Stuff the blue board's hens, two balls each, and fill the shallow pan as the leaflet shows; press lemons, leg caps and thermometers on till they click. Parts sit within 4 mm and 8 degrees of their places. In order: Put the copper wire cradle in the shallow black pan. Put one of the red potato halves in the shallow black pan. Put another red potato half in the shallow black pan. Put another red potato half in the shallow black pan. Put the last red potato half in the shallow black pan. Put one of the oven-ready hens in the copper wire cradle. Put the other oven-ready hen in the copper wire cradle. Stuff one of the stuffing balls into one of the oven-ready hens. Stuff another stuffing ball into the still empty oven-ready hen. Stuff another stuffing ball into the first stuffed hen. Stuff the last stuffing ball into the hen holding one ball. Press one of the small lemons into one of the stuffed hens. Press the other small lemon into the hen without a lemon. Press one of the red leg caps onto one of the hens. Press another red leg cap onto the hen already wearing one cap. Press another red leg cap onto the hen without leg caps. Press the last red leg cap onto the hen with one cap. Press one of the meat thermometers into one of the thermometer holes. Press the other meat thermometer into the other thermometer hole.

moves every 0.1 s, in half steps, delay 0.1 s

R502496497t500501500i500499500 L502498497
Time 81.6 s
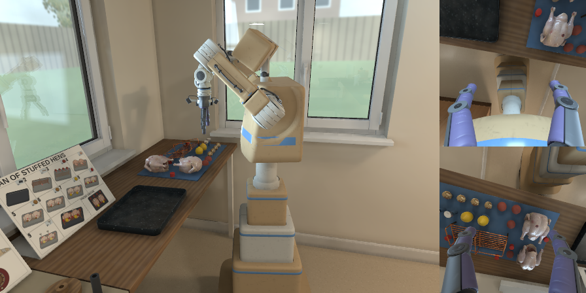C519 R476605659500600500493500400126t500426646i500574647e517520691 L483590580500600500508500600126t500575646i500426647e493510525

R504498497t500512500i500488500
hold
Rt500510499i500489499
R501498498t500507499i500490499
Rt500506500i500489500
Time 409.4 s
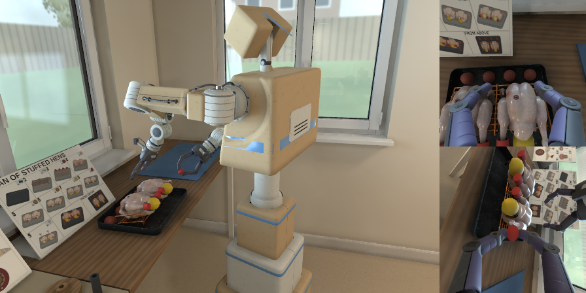C519 R455635559424556466439421504014t500484645i500515645e562608600 L409630546447583516526498597075t500546646i500455647e436540493

hold
hold
hold
hold
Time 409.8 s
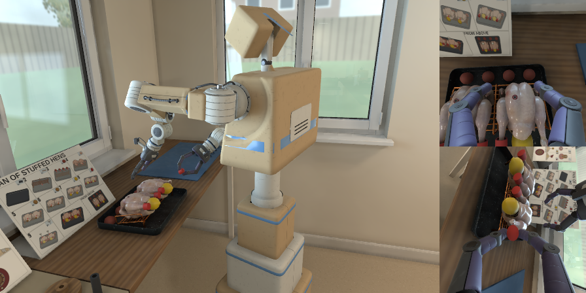C519 R455635559425556466439421504014t500484645i500515645e561608600 L409630546446583515526498597075t500546646i500455647e436540493

hold
L509516505500502500500
L515538511500504500500t500499500i500501500
Rt500512495i500483492 L517550514500504500500
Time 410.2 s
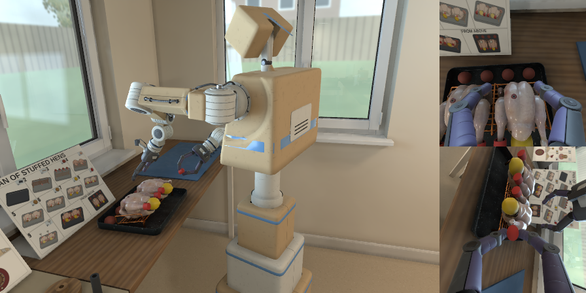C519 R455635559424556466439421504014t500484645i500515645e561608600 L410633547447583516526498596075t500546646i500455647e436541494

L518556512498504499500
L518548505t500494500i500507500
L516532500500502500500t500499500i500501500
L511516497502502501500t500494500i500508499
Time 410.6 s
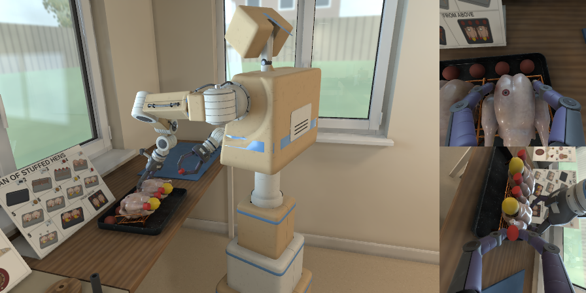C519 R455635559424556466439421504014t500484645i500515645e561608600 L414645549448584516529499596068t500543646i500458647e439551498

Ri500482492 Lt500501500i500499500
Lt500500501
Lt500494500i500508500
Lt500481497i500526495
Lt500469493i500543487
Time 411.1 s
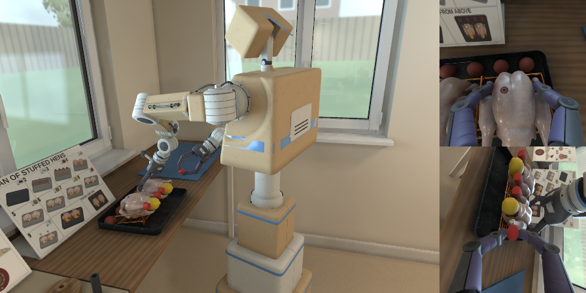C519 R455635559424556466439421504014t500484645i500515645e561608600 L414646549447583517529499596067t500543646i500460646e439551498

Lt500465491i500547483
Lt500465490i500547482
Lt500465490i500547482
hold
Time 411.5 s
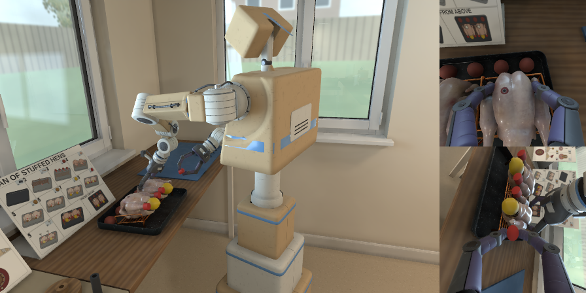C519 R455635559424556466439421504014t500484645i500515645e561608600 L414645549447583517529499596061t500540645i500462646e439551498

hold
R491506488
R477516476498502499500
R468524471499504497500
R468524475
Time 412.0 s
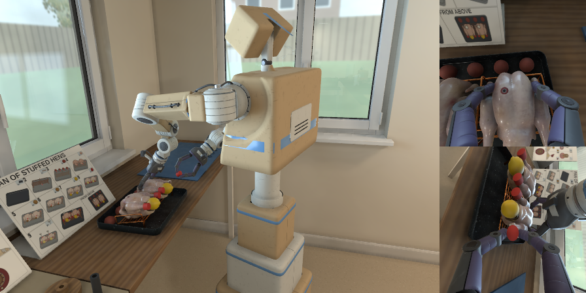C519 R451639555425556466439421505014t500484645i500515645e558608596 L414645549447583517529499596061t500540645i500462646e439551498

R471520486500502500500
R479512497
R485506503
R489502503
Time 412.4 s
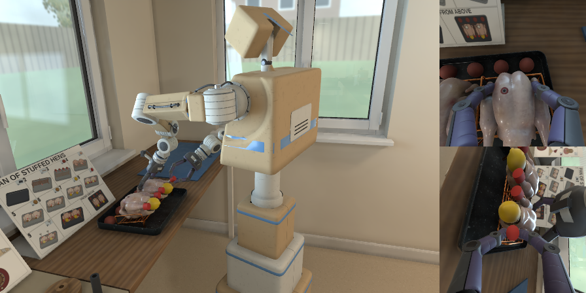C519 R445642554424556467439421506015t500484645i500515645e553607593 L414645549447583517529499596061t500540645i500462646e439551498

R495502502t500514494i500480491
R500504500502502505500
R502506501504502514500t500516494i500479491
R503508499504500521500t500516493
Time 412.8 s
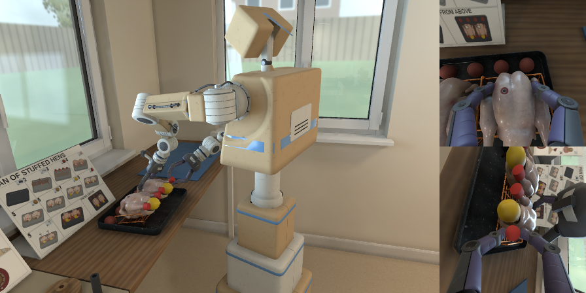C519 R444644554422553468442419505017t500483645i500517645e554608593 L414645549447583517529499596061t500540645i500462646e439551498

R501506498505500528500i500478490
R501506498507500533500
R501506498510500535500
R501504498510500535500
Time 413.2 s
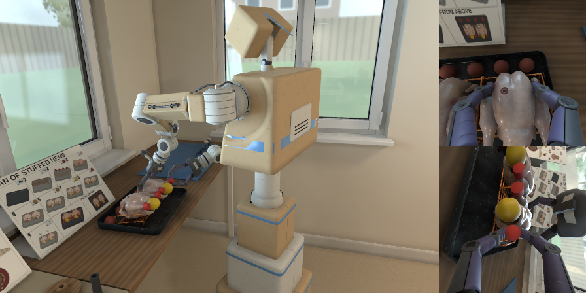C519 R443645554412536470462407500019t500482646i500518646e559611590 L414645549447583517529499596061t500540645i500462646e439551498

R500502500508502527500
R497500501504502518500
R495500502
R495498502
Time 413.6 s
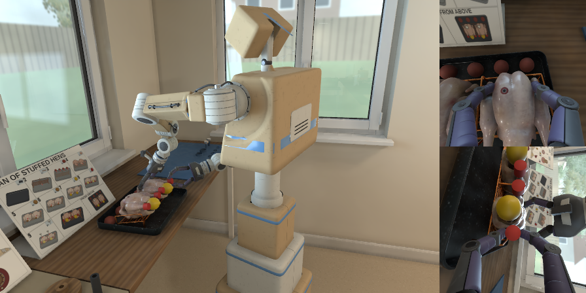C519 R442646555407524471476403497019t500482646i500518646e560611588 L414645549447583517529499596061t500540645i500462646e439551498

R495498502
R492498502 L506500497
R489498503 L509500496
R489498503 L511498497501504498500
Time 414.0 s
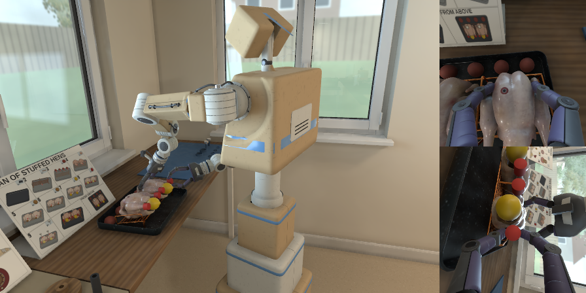C519 R442646555407524471476403497019t500482645i500518645e559611588 L414645549447583517528499596061t500540645i500462646e439551498

R486498504 L512498495501506498500
R485498506 L514498496499506497500
hold
hold
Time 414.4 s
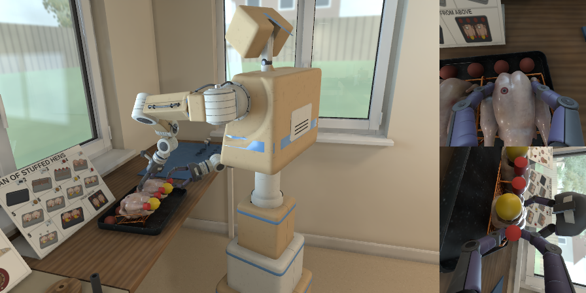C519 R441646555407524471476403497019t500483645i500518645e558611588 L414645549447583517529499596061t500540645i500462646e439551497

R495496502 L513500498501504498500
R497494501 L510500499501502498500
R500494500 L507500499499500497500
R501494498 L505500498
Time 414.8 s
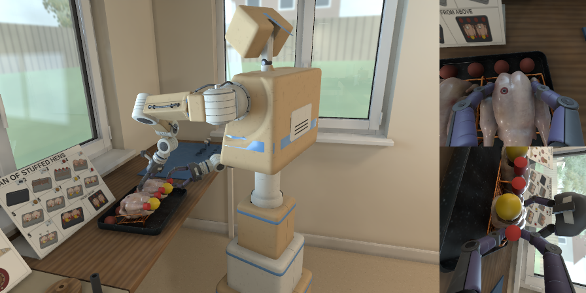C519 R441646555407524471476403497019t500482645i500518645e559611588 L414645549447583516528499596061t500540645i500462646e440551498

R501496498
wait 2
Rt500512496i500482494
Rt500509497i500487496 L505500498500500500500
Rt500507498i500490497
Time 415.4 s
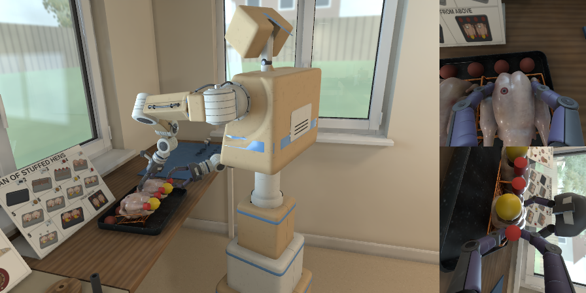C519 R441646555407524471476403497020t500482646i500518646e559611588 L414645549447583517529499596061t500540645i500462646e439551498

Rt500506498i500493498
R503496499t500505499i500494499
R504494497t500504499i500496499
R506494497t500504499i500496499
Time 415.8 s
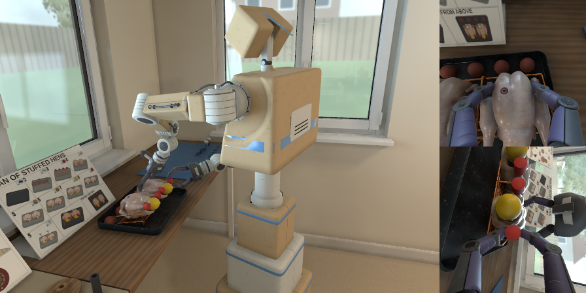C519 R442645555407524471476403497022t500481646i500519646e559611588 L414645549447583517528499596061t500539645i500462646e439551498

R508496498t500504499i500497500
R514494496t500504499i500498500
R516494495t500503499
Ri500498499
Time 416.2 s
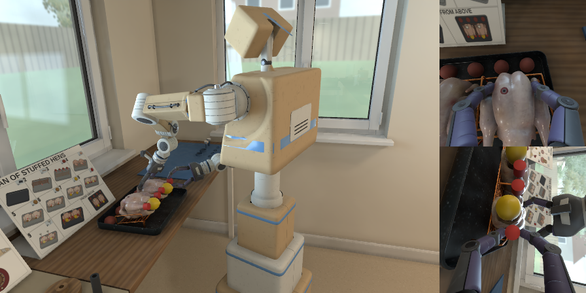C519 R444645554407524471476403497023t500480647i500519647e561612588 L414645549447583517529499596061t500539645i500462646e439551498

R505496498
hold
hold
R508494498
R516492495i500498500
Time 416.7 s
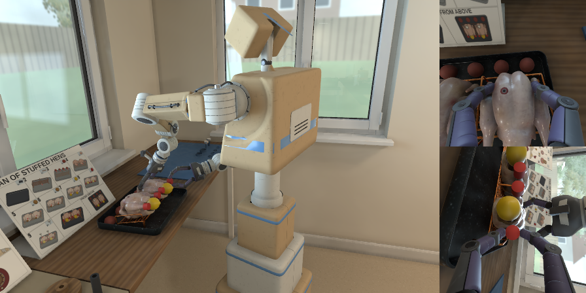C519 R444645554407524471476403497023t500480647i500519647e562612588 L414645549447583517529499596061t500539645i500462646e439551498

R519492495
R518494496i500499500 Lt500475495i500537489
R520494497t500503499i500498499 Lt500491499i500513498
R523492497 L504498497t500501500i500499500
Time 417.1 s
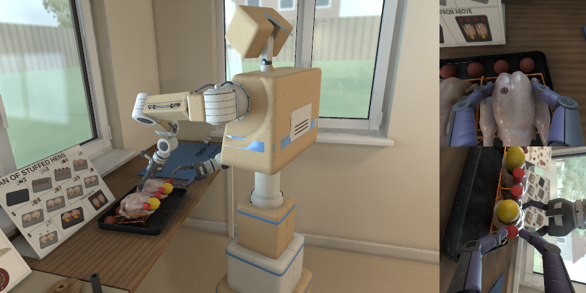C519 R448644553407524471476403497018t500483646i500518646e566613589 L414645549447583517529499596062t500540645i500462646e439551498

R524486502498500492500t500501500i500499500 L501486498t500503500i500497500
R521480512495500481500t500495501i500504501 L496470500t500501500i500499500
R519474520493498471500t500492501i500507501 L488448500t500502500i500498500
R515472522492498468500 L482438495500498500500t500504500i500495500
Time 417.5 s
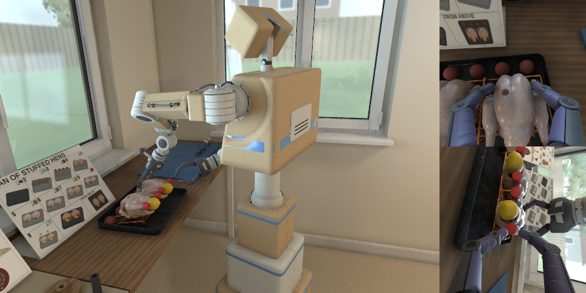C519 R453640555411535470463407500023t500480646i500520647e569612594 L413640549447583517529499596066t500542645i500459646e438547497

R511476522493500471500t500494500i500506500e479482541 L476442468
R509482517496500479500i500504500 L474454440i500496500
R505488507 L474472415
R503494499500498496500 L477490402499500502500
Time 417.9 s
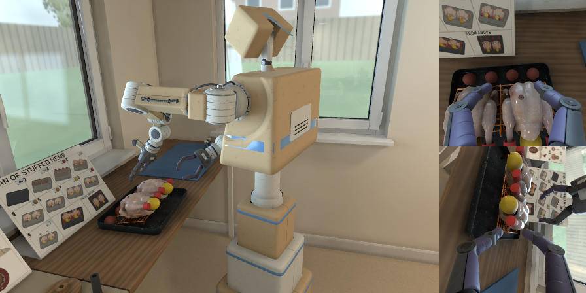C519 R455637559417547469450414504035t500474646i500525647e567610600 L407630538447583517528499596075t500546645i500455646e432539485

L479498401
R500498500500500500500 L482498414
L488498436
L492496457
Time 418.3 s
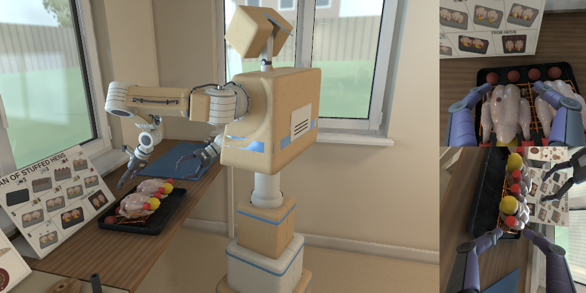C519 R454637559418548468449414503035t500474646i500526647e566609600 L402630519446583516528499596075t500546645i500455646e428538467

L498496478
hold
hold
hold
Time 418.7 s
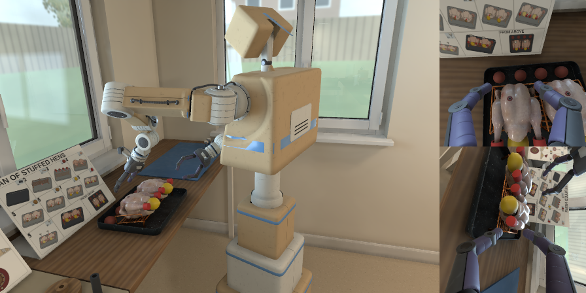C519 R454637559418548468449414503035t500474646i500526647e566609600 L402630517447583516528499596075t500546645i500455646e428538464

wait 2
R504498500
hold
R503498502
hold
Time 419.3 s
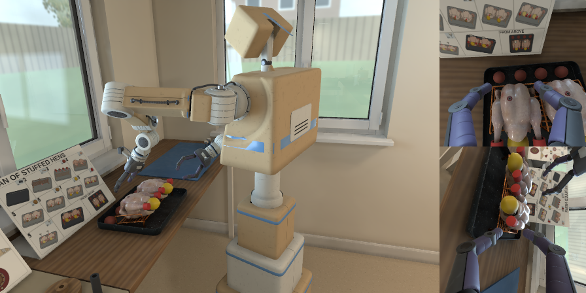C519 R455637559418548468449414503035t500474646i500526647e567609600 L402630517447583516528499596075t500546645i500455646e428538464

hold
L507516499499502502500
L513538498t500500501i500500501
R503498499 L517552498
L520556497500502500500t500499500i500502500e501556498
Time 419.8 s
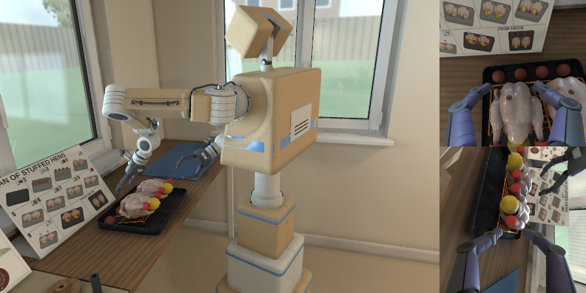C519 R455637559418548468449414503035t500474646i500526647e567609600 L403636517446583516529500596076t500546646i500454647e428543466

L518544496t500493500i500509500e502550492
L515532494500500500500t500498500i500502500
L511516497t500492499i500512499
Lt500500499i500498500
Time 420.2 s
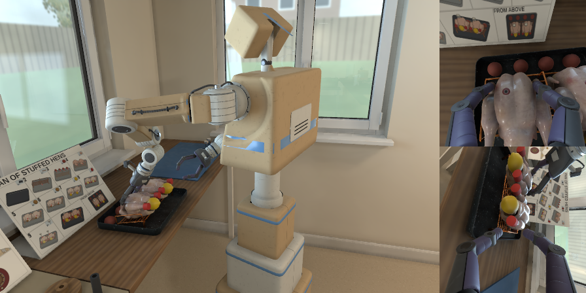C519 R455637559418548468449414503035t500474646i500526647e567609600 L406645516446583516529500596068t500544646i500459647e428550465

Lt500499500i500497500
Lt500494500i500508499
Lt500481498i500526495
Lt500469493i500543486
Lt500465491i500547483
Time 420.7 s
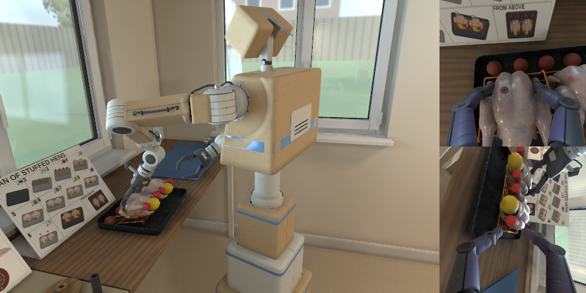C519 R455638559418548468449414503035t500474646i500526647e567609600 L406645516446583516529500596065t500543646i500462646e428550465

Lt500464490i500547482
Lt500464490
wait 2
L504500497
hold
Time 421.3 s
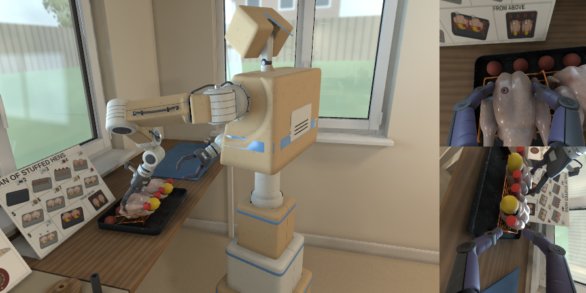C519 R455637559418548468449414503035t500474646i500526647e567609600 L406645516446583517529499596062t500541645i500463646e428550465

L502500497
L499500497497498501500
hold
L499500497
hold
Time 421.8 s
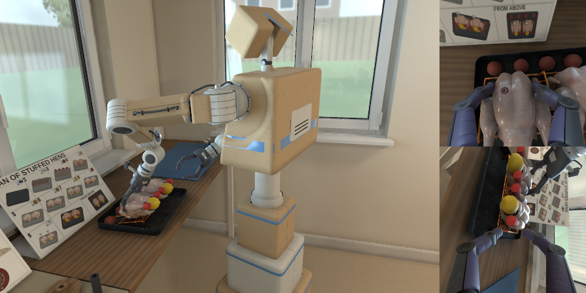C519 R455638559418548468449414503035t500474646i500526647e567609600 L406645516446583516528500596061t500541645i500463646e428551465

hold
hold
L500500496
L499500497500502500500
L497500496
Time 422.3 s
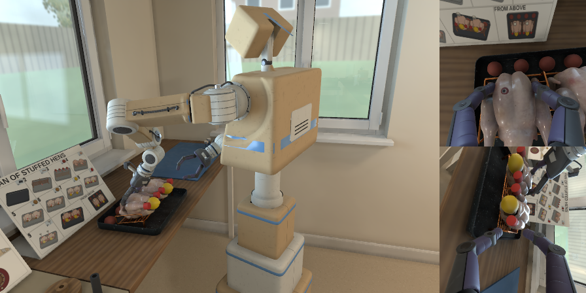C519 R455637559418548468449414503035t500474646i500526647e567609600 L405645516446583516528500596060t500540645i500463646e428550465

hold
hold
R501502487511494504500t500502499i500497499
R500508470524488506500
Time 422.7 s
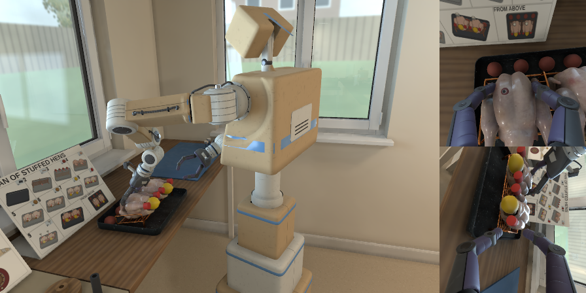C519 R455638559418548468449414502035t500474646i500526647e566609600 L405645516446583516529500596060t500540645i500464646e428550465

R501516453535482511500t500501500
R503520442543478513500
R504522440547478515500t500503501i500496501
R503520442545478514500t500504501
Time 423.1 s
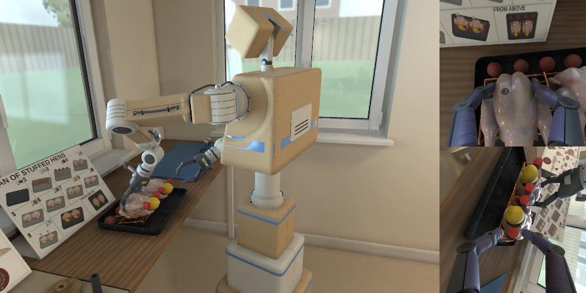C519 R455642549418549470458414471031t500475646i500523646e563610596 L405645516446583516529500596060t500540645i500464646e428550465

R503516454536482509500t500502500i500499500
R501508469526488507500t500503499i500497499 L499502497
R502504485511494504500t500502500i500499500
hold
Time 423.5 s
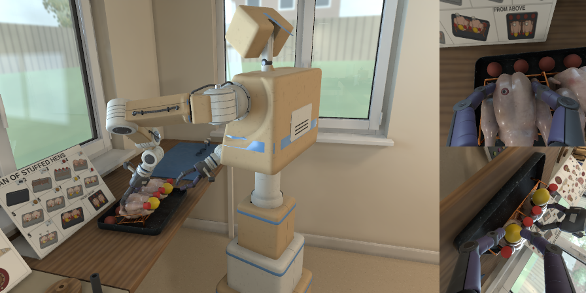C519 R455645540418550473469421447024t500479646i500520646e560610592 L405645516446583517529500596059t500540645i500464646e428550465

hold
hold
R489500503
R476502505
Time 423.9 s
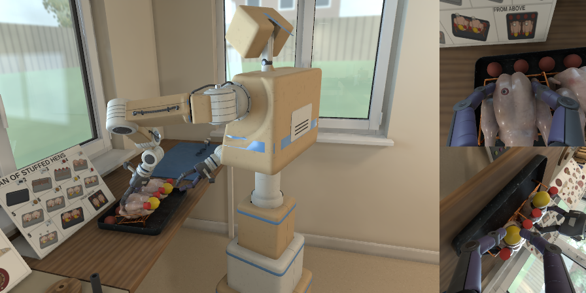C519 R454646540418551472469421446023t500480646i500520647e559610592 L405645516446583516529500596059t500540645i500464646e428550465

R472502505
R474502506
R484502505
R490500501
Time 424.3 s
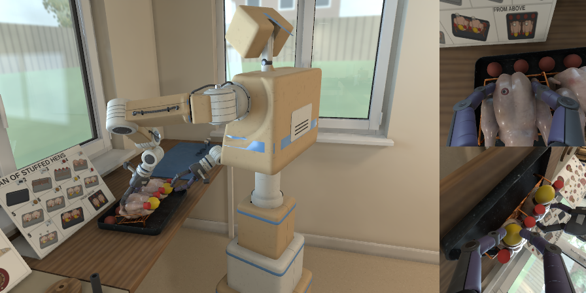C519 R448647541418550472469421447023t500480646i500520647e555609591 L405645516446583516529500596059t500540645i500464646e428550465

R492498502
R494498503
R495498502
R495500502i500499500
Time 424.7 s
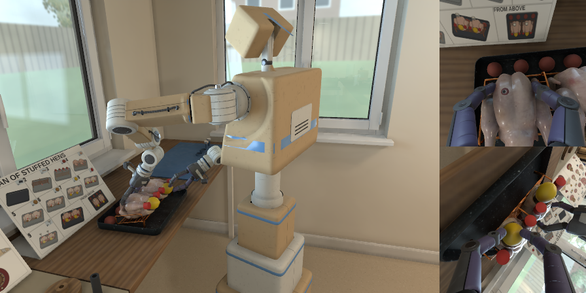C519 R446647542418550472470421446023t500480646i500520647e553608591 L405645516446583516529500596059t500540645i500464646e428550465

R495500502
hold
hold
Ri500497499 L500502496500502500500
R496498503 L500502496500504500500
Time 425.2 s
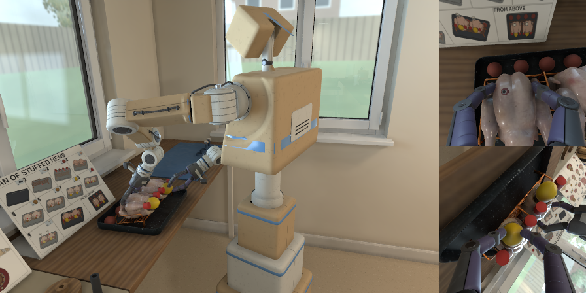C519 R446647542418550472470421446024t500480646i500521647e553608591 L405645516446583516529500596059t500540645i500464646e428550464

Rt500500499
R495498502i500496499 L502502497501504498500
hold
Ri500497500 L502502497500504500500
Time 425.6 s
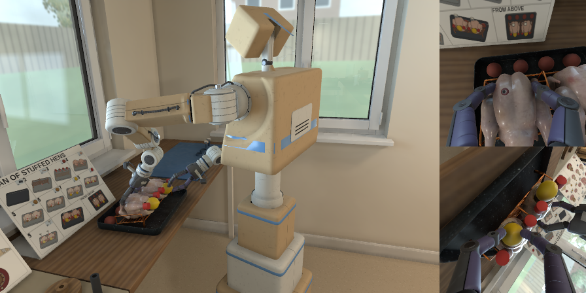C519 R445647542418550472470421446024t500480646i500520646e552608590 L405645516447583518531499595059t500540645i500464646e428550463

R496500503t500501500
Ri500498500
L501502498
hold
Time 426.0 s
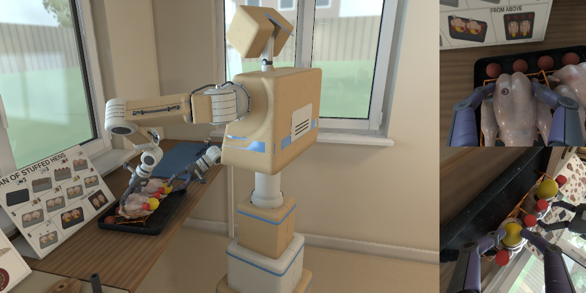C519 R445647542418550472470421446024t500480645i500521647e552608590 L405645516447583519533499594059t500540645i500464646e428550462

R502498501 Lt500474494i500535489
R519494499 Lt500491499i500513498
R539490499497504501500 L501498498t500501500i500499500
R556488518489514503500t500499500i500501500 L499484497t500503500i500497500
R562486541481524505500t500494500i500507500e573516520 L496466500500498500500t500504500i500496500
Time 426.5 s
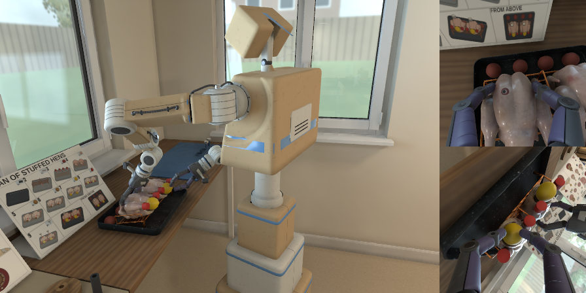C519 R451646542417550473468420449022t500480646i500519646e560610592 L405645516447583519533499594063t500542645i500462646e428549462

R555486570473536508500e579512519 L491442500498496499500t500507500i500491500
R546488594465544510500t500495500i500506500 L487428495498494499500t500503501i500493501
R538490604462546511500t500496500i500505500 L492430470498492499500
R537490606459548512500i500503500 L498436442
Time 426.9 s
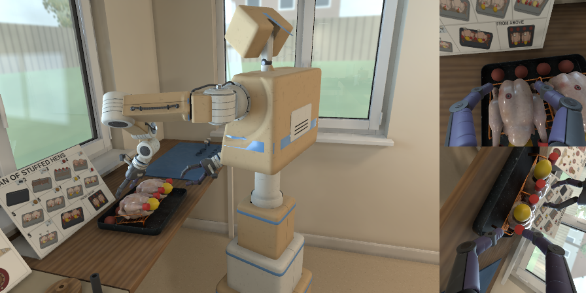C519 R461643560410541487462410478035t500474646i500526647e577612596 L402633514447583517530500595076t500547646i500455646e427541458

R535490602462548511500 L505448421
R536490605462550511500 L509456406
R537488603462550511500 L509460402
R537488606462550511500e533498493 L509460402
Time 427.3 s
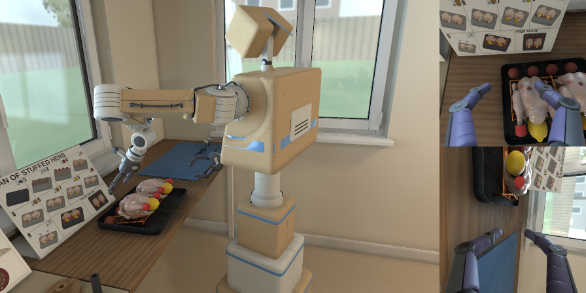C519 R468641582406534509468407518039t500472646i500528647e589613594 L403622497447583516529500596075t500546646i500454647e431536436

R536488605462548511500 L511460403
R534488604462548511500 L512460408
R534490604460548510500 L511450426
R535488606460550510500 L508438445
